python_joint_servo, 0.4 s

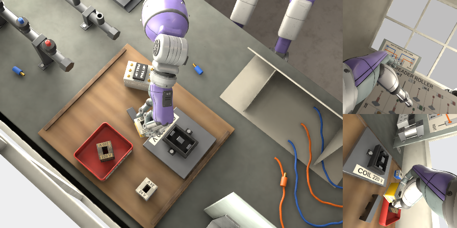R joints 56 33 -28 92 23 -58 -28, 641 -256 103, 43 -46 -77, 73 68 0, 26, tips 15 18 125, 15 72 126, 6 45 63, -10 42 56. L joints 12 18 49 123 100 -71 10, 381 303 271, 37 -88 -30, -89 -25 -37, 96, tips 15 12 123, 21 -106 124, 4 -106 125, -13 -107 122. Torso joints 451. Base. Camera 913 -144 1125, -30 -5 -95, -33 94 5
right.servo_j([0.981, 0.572, -0.492, 1.603, 0.394, -1.021, -0.493])
right.gripper.move(0.026)
right.move_thumb(0.015, 0.018, 0.125)
right.move_index(0.015, 0.072, 0.126)
right.move_middle(0.006, 0.045, 0.063)
right.move_ring(-0.010, 0.042, 0.056)
left.servo_j([0.201, 0.314, 0.862, 2.153, 1.754, -1.241, 0.183])
left.gripper.move(0.096)
left.move_thumb(0.015, 0.012, 0.123)
left.move_index(0.021, -0.106, 0.124)
left.move_middle(0.004, -0.106, 0.125)
left.move_ring(-0.013, -0.107, 0.122)
torso.move(0.451)
base.move(0.000, 0.000, 0.000)

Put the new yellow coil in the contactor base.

right.servo_j([1.019, 0.581, -0.586, 1.624, 0.632, -0.947, -0.728])
right.gripper.move(0.011)
right.move_thumb(0.018, 0.048, 0.116)
right.move_index(0.019, 0.043, 0.116)
